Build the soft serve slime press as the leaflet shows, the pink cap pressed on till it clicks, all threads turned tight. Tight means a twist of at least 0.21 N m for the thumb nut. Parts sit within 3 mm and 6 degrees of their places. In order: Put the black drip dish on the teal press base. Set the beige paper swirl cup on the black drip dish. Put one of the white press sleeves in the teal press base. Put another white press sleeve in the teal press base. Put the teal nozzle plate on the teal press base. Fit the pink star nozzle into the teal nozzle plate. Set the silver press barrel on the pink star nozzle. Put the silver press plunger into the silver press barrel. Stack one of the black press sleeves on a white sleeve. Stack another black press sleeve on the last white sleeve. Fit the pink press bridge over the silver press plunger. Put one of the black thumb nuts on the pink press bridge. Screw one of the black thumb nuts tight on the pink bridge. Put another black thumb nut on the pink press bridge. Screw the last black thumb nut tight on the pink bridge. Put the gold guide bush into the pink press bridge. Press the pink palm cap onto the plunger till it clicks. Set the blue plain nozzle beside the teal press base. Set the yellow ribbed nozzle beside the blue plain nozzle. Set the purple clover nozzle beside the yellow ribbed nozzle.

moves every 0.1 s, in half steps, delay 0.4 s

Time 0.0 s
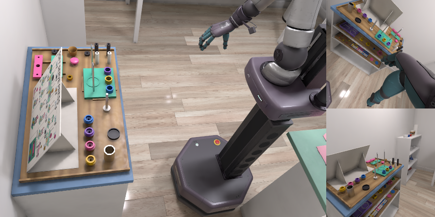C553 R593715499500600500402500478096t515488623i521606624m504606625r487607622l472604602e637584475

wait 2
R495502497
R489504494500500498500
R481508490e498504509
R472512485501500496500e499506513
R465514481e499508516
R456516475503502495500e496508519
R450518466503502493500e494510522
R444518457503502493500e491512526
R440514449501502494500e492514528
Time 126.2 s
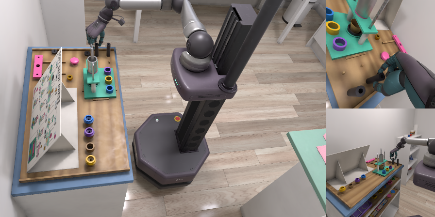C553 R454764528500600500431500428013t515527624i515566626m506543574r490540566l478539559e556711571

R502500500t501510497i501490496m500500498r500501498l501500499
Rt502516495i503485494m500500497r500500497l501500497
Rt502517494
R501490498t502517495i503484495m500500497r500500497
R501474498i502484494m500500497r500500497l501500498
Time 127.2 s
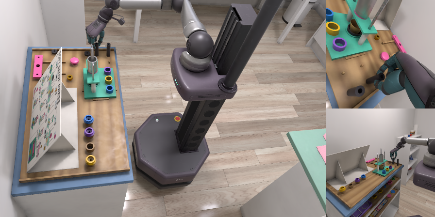C553 R454762528500600500431500428005t515531624i517559626m506544570r490540562l479539556e556710572

R507382443m500500497r500501498l500501498e484440492
R508388430e481434488
R510394420e478432485
R510402411t503516495m500501498r499501499l500501499e471436480
R510410405e470434476
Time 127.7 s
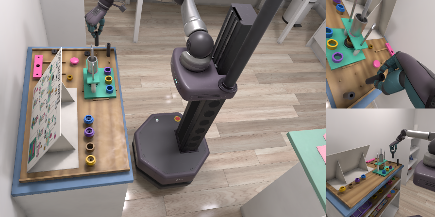C553 R454740525500600500431500428005t515531624i517559626m506544566r491540558l479540553e555698571

R511416399e465438473
R512422394t504517495r500502499e464436470
R512428388e461438464
R513436384e460438460
R514446379e457442457
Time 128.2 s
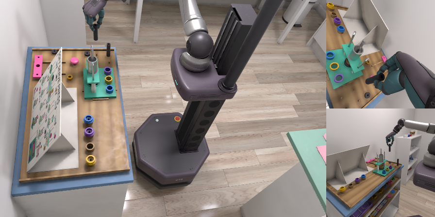C553 R456717507500600500431500428006t515531624i517559626m506545563r490541557l478542551e549684568

R513462375e454446453
R513490384e454458455
R512528403e461474464
R509550434e473492480
R506556466e484506494
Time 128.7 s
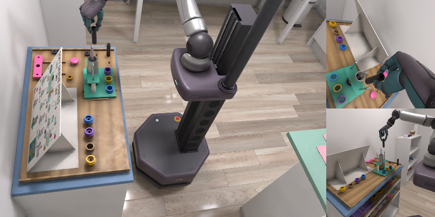C553 R458702483500600500431500428006t516531624i517559626m506545563r490543556l478542551e541669560

R505542488e492510502
R503524497
hold
hold
hold
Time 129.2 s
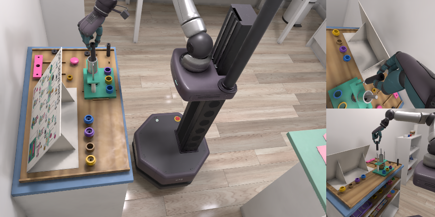C553 R459707463501600500431501428006t516531624i517559626m506545563r490543556l478542551e533664553

hold
hold
R502498501
hold
R502498501
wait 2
R502500500500500502500
R500504500503500503500
